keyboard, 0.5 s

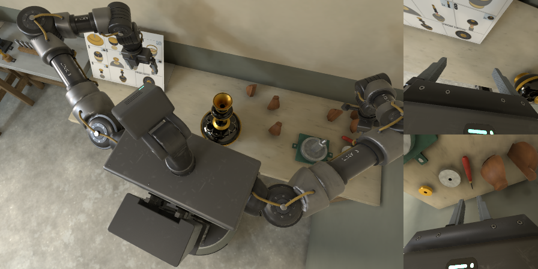R 650 971 366, 39 89 -23, 48 1 88, 28. L -301 865 646, 0 100 0, 97 0 -26, 106. Base. Camera 1098, -5 93 35, 100 5 0

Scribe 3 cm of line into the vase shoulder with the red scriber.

R> d4 f43 s1
